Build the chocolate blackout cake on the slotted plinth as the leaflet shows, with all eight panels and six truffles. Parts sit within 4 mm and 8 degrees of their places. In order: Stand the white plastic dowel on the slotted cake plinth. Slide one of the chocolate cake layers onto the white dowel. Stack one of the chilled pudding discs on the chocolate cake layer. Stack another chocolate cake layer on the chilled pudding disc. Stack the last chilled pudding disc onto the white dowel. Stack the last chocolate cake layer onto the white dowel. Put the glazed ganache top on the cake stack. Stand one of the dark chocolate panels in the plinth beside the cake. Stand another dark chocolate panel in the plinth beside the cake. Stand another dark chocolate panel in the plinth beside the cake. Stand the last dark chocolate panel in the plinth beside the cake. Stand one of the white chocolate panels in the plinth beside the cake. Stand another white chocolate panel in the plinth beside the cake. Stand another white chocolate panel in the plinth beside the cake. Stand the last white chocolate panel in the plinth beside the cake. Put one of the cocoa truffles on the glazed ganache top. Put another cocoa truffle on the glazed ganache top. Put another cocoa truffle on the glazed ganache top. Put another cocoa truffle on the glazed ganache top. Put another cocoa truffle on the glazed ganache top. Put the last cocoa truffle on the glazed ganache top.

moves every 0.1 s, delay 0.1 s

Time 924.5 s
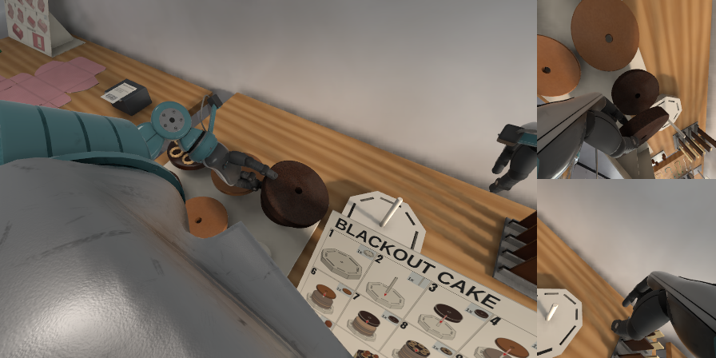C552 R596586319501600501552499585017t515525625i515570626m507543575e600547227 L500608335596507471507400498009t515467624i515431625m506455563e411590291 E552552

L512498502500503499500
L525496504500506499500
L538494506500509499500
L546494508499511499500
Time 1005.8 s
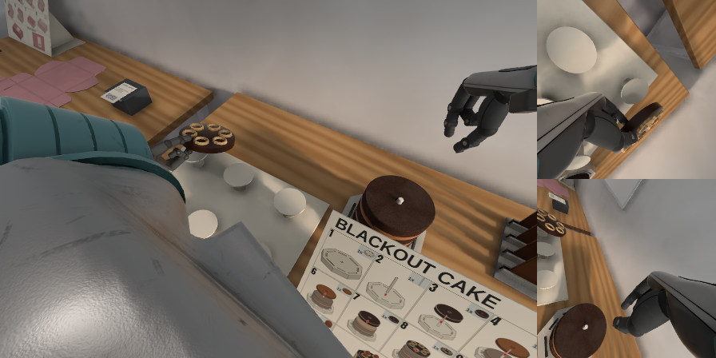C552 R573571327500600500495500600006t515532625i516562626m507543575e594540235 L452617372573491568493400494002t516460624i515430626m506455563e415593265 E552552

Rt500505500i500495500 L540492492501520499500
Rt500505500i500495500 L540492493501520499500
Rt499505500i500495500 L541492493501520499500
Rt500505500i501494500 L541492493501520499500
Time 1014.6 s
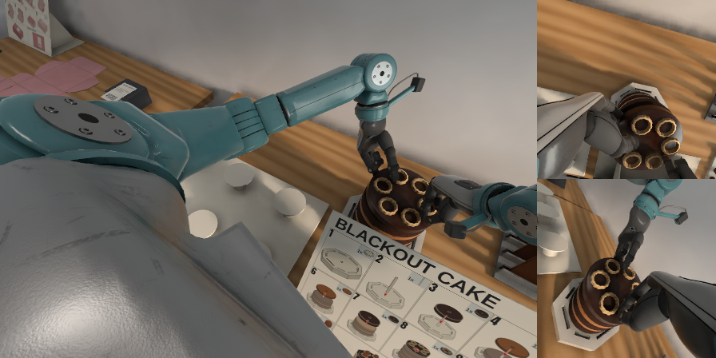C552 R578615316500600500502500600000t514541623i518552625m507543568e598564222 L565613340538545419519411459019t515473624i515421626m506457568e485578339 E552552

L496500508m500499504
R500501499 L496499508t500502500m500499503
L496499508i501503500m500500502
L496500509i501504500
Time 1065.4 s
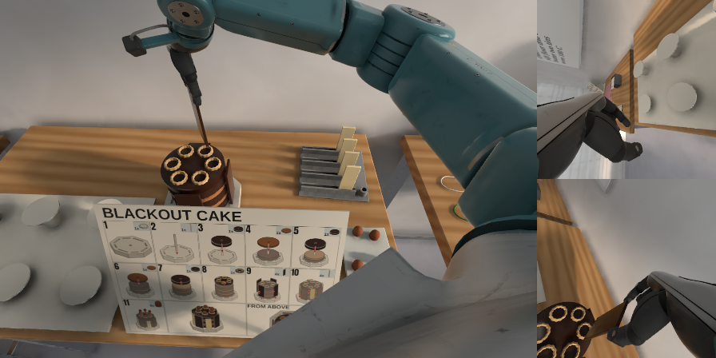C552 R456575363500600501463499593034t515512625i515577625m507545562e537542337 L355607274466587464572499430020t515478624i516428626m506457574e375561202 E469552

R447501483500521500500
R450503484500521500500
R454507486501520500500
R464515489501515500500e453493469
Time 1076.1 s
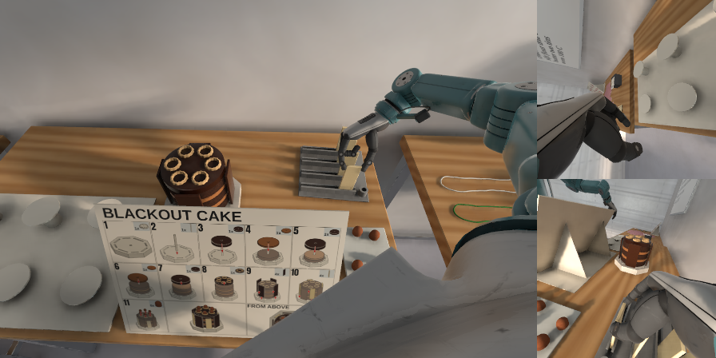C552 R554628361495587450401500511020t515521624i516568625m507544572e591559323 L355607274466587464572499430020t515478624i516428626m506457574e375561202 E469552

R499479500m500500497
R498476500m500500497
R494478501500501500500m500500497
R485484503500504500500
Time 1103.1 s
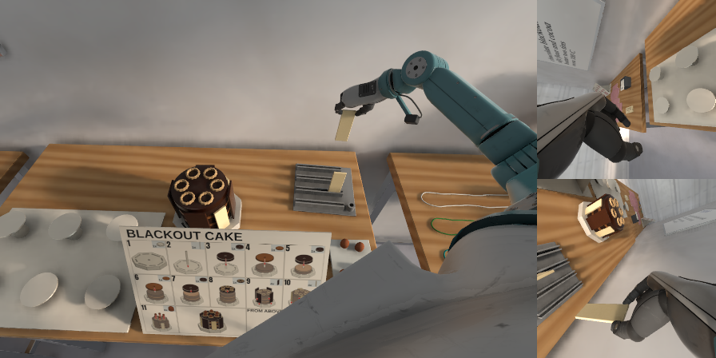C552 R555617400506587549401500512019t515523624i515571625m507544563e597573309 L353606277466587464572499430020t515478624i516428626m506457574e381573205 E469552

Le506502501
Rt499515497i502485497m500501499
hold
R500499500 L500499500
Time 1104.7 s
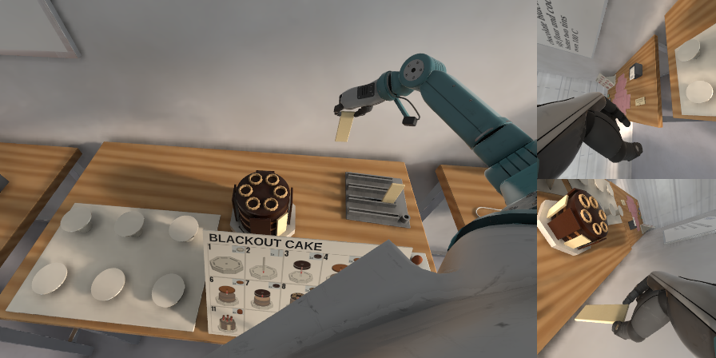C552 R555618401506587549401500512019t514524624i515571625m507545562e593575310 L353607277466587464572499430020t515478624i516428626m506457574e379577205 E469552

B533548514
B529542512
Rt502514497 B524535510
B519528508
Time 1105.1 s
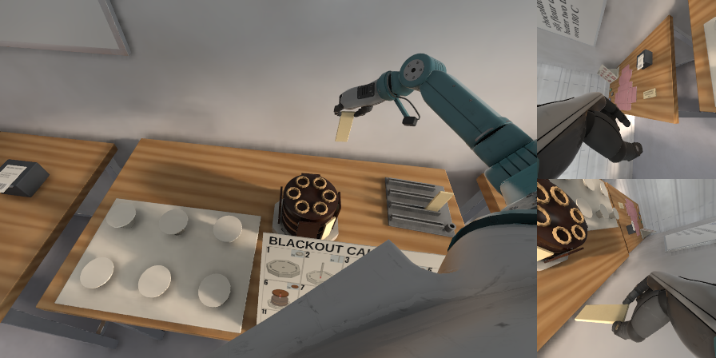C552 R555618401506587549401501512019t514524624i515571625m507545562e595575310 L353608277466587464572499430020t515478624i516428626m506457574e381577205 E469552

B513519505
B506509502
hold
hold
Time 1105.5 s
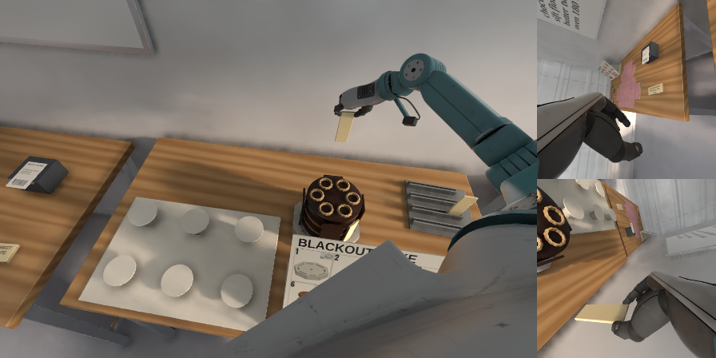C552 R555618401506587549401501512019t514523624i515571625m507545562e598575309 L353608277466587464572499430020t515478624i516428626m506457574e383577206 E469552

hold
hold
hold
hold
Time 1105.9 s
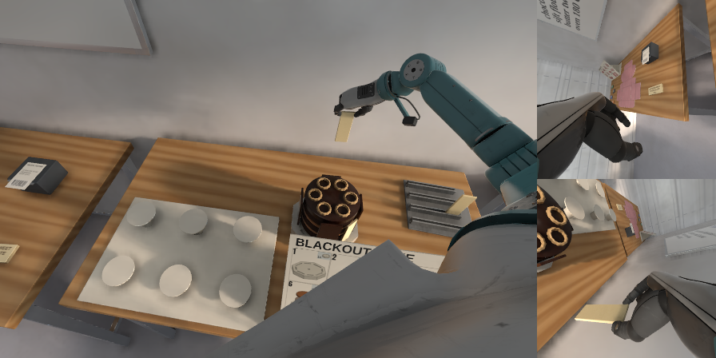C552 R555618401506587549401500512019t514523624i515571625m507545562e597575309 L353608277466587464572499430020t515478624i516428626m506457574e382577206 E469552

hold
hold
hold
R498500499500504500500
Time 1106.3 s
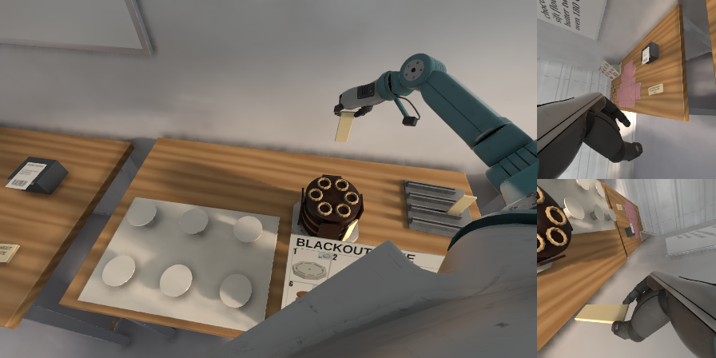C552 R555618401506587549401500512019t514523624i515571625m507545562e597575309 L353607277466587464572499430020t515478624i516428626m506457574e382577206 E469552

R497501498500509500500
R496502497500514500500
R495503497500517500500
R494502497501519500500
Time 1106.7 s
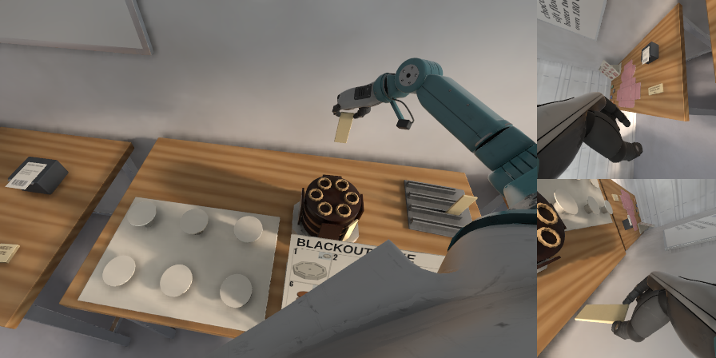C552 R554619400514587548404501526019t514523624i515571625m507545562e598576307 L353607277466587464572499430020t515478624i516428626m506457574e382577206 E469552

R494503497501519500500
R494503496500519501500
R494503496500519501500
R494503497500520500500
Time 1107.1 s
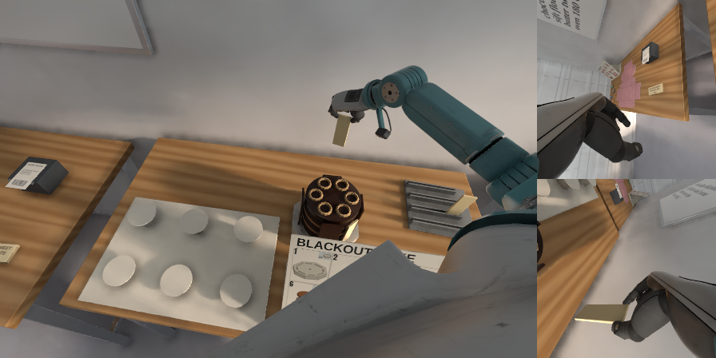C552 R552620398526587542414500552019t514523624i515571625m507545562e596581305 L353607277466587464572499430020t515478624i516428626m506457574e382577206 E469552

R494503497500520500500
R494503497500519500500
R494503496500519500500
R494503496500519500500
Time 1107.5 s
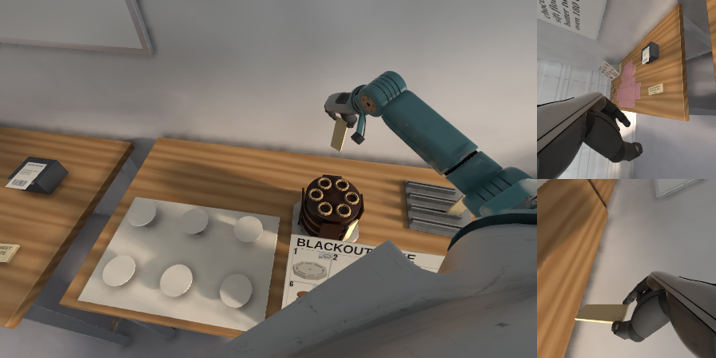C552 R550621396536587534432500574019t514523624i515571625m507545562e588588304 L353607277466587464572499430020t515478624i516428626m506457574e382577206 E469552

R494504496500519499500
R494503497501519499500
R494503497501519500500
R494504496500519500500
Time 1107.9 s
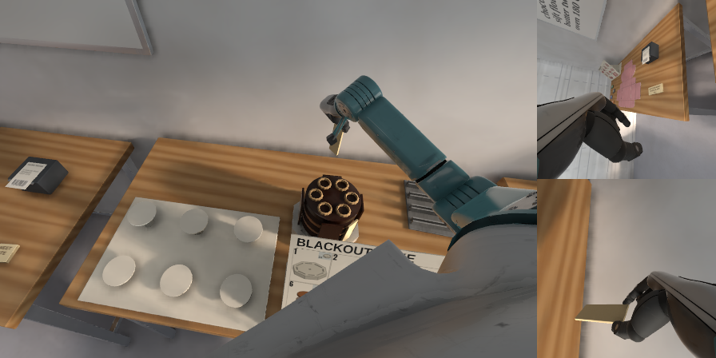C552 R548623394544587523456499590019t514523624i515571625m507545562e579593305 L353607277466587464572499430020t515478624i516428626m506457574e382577206 E469552

R494504496500519500500
R493504496500519499500
R493504496500519499500
R493505496500519500500
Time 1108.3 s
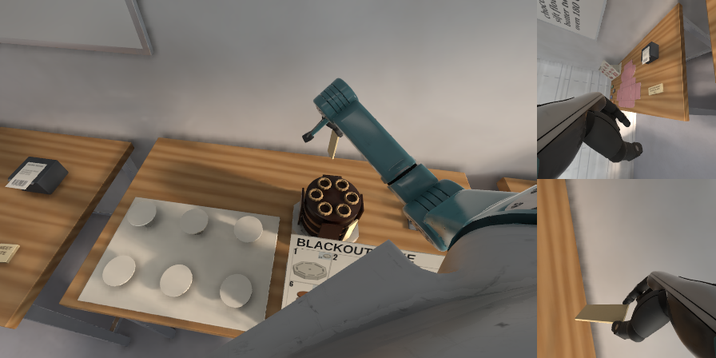C552 R545625392549587509482499598019t514523624i515571625m507545562e567596307 L353607277466587464572499430020t515478624i516428626m506457574e382577206 E469552

R494505495500519500500
R493505495500519500500
R493504495500519499500
R492505495500519499500
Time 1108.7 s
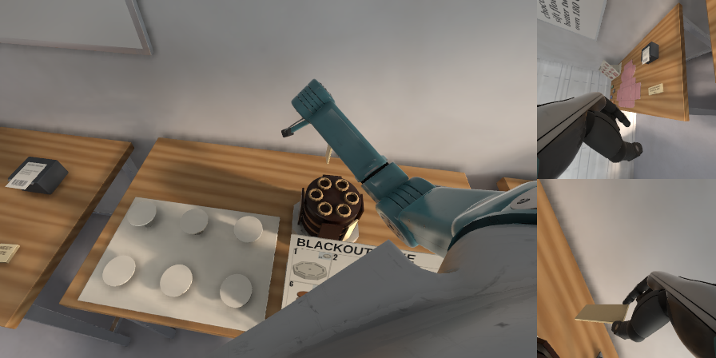C552 R543627390549587495511499599019t514523624i515571625m507545562e557597309 L353607277466587464572499430020t515478624i516428626m506457574e382577206 E469552

R492505495500519500500
R492506494500519500500
R492506493500519500500
R491506493500519500500
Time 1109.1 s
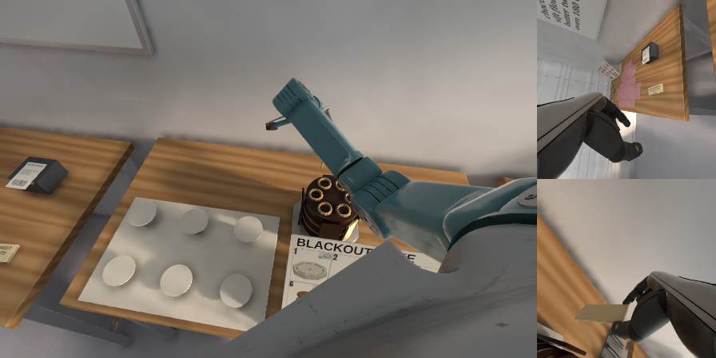C552 R539629387546587482538499593019t514523624i515571625m507545562e546595312 L353607277466587464572499430020t515478624i516428626m506457574e382577206 E469552

R491506492500519500500
R490508491500519500500
R488509490500519500500
R486510488500518499500
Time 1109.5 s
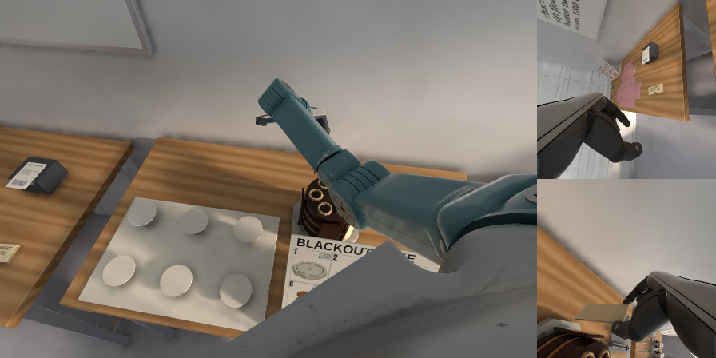C552 R535632383539587470562499578019t514523624i515571625m507545562e536591315 L353607277466587464572499430020t515478624i516428626m506457574e382577206 E469552

R485511486500516499500
R484512484500513500500
R485513483500509500500
R494515483
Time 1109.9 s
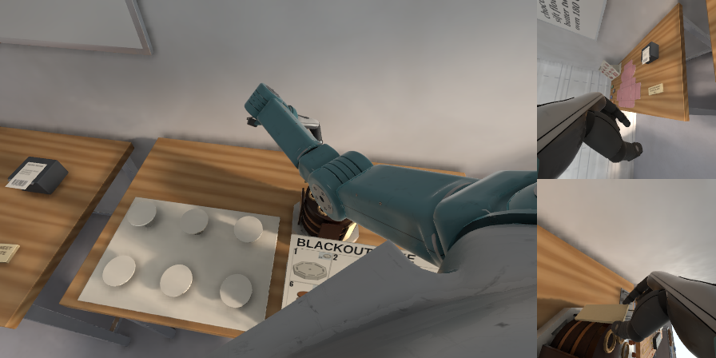C552 R529637376532587462578499563019t514523624i515571625m507545562e529588315 L353607277466587464572499430020t515478624i516428626m506457574e382577206 E469552

R502517483
R506520487
R505522492
R502523496
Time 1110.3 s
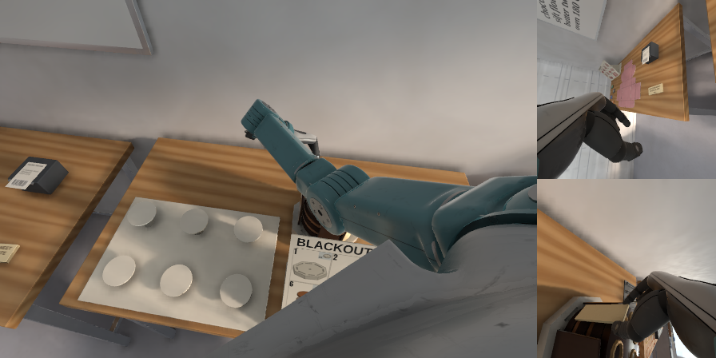C552 R529645370532586461579498561019t514523624i515571625m507545562e530593311 L353607277466587464572499430020t515478624i516428626m506457574e382577206 E469552

R500521499
R500513500500501501500
hold
R500500500500500500500
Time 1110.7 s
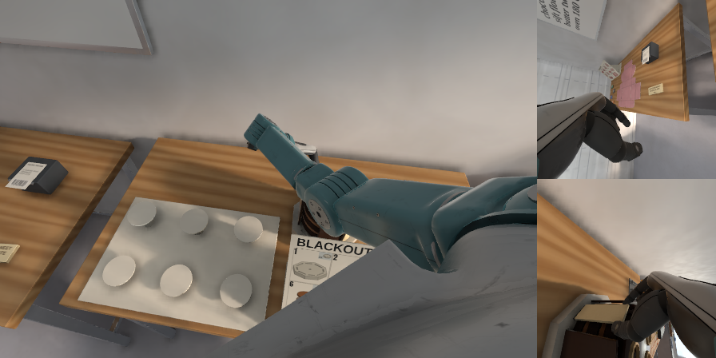C552 R529652369531587461580499561019t514523624i515571625m507545562e529592311 L353607277466587464572499430020t515478624i516428626m506457574e382577206 E469552

hold
hold
R500500500
R502501499
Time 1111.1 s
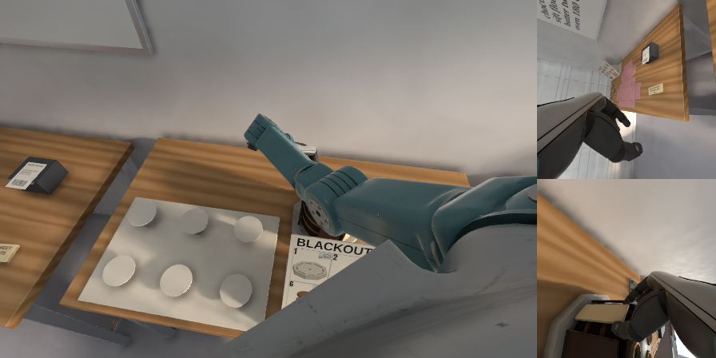C552 R529652370531586461579499561019t514523624i515571625m507545562e529592311 L353607277466587464572499430020t515478624i516428626m506457574e382577206 E469552

R503503498
R503504498
R502504499
R501504500
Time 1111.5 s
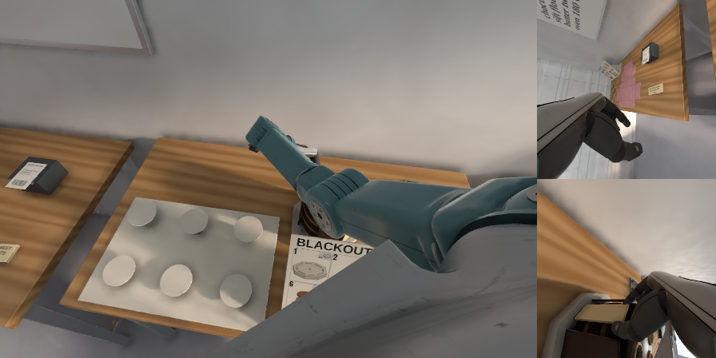C552 R530653369531586461579499561019t514523624i515571625m507545562e530593310 L353607277466587464572499430020t515478624i516428626m506457574e382577206 E469552

R501505500
R500505500
R499505500501500500500t502514497i502485496
R499505499
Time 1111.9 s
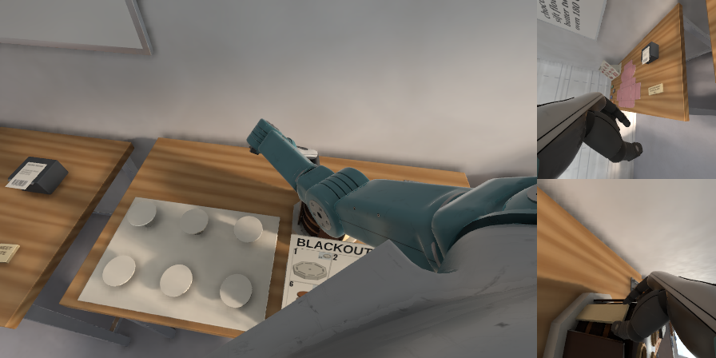C552 R530655369531587461579499561019t514523624i515571625m507545562e529593311 L353607277466587464572499430020t515478624i516428626m506457574e382577206 E469552

R500505499502500500500
R500505498
R499504499502500500500
R500503499
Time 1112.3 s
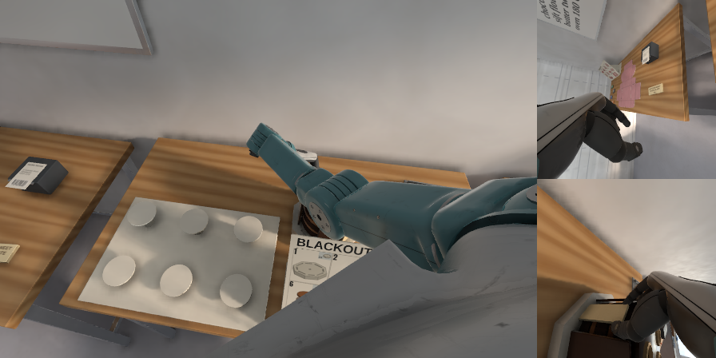C552 R530657368531587463579497561020t515523624i515570625m507545562e529593310 L353607277466587464572499430020t515478624i516428626m506457574e382577206 E469552

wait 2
R500501500t501507499i501493499
Rt501500500i500499500
Rt500499500i500501500
Rt500498500i500501500
Rt500498500i500502500
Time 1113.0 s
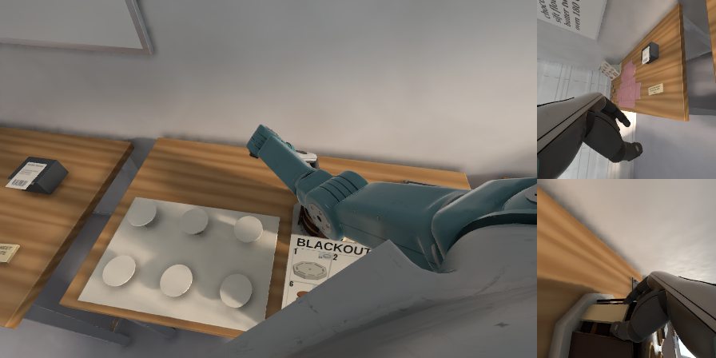C552 R530658368531588463579497561023t515521624i515573625m507545562e529593309 L353607277466587464572499430020t515478624i516428626m506457574e382577206 E469552

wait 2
Rm500500501
Rm500499505
R500499500m500498507
R500493500m500498507
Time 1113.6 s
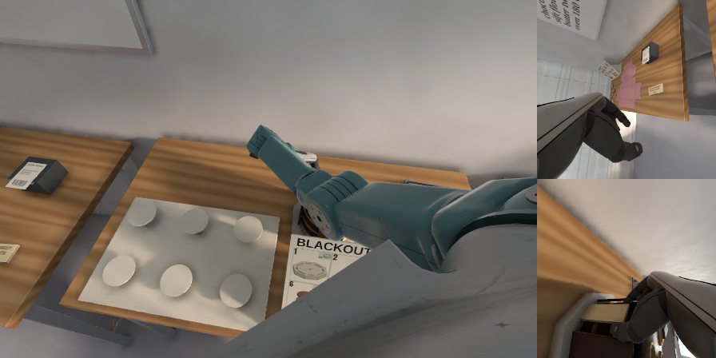C552 R530658368531588463579497561024t515520624i515574625m507544566e529594309 L353607277466587464572499430020t515478624i516428626m506457574e382577206 E469552

R500483500m500500506
R498473502m500500505
R494465507
R493458509
